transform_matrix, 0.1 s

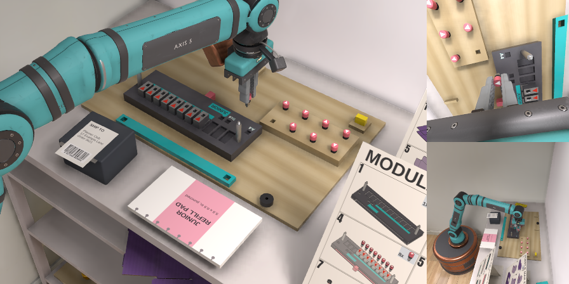R 832 -217 932, 0 0 -100, -100 8 0, 14. Camera -62 -721 1820, 59 39 -71, 55 -84 -1
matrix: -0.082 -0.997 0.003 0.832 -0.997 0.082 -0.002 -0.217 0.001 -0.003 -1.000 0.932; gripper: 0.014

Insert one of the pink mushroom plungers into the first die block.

matrix: -0.091 -0.996 0.002 0.797 -0.996 0.091 0.000 -0.167 0.000 -0.002 -1.000 0.932; gripper: 0.009
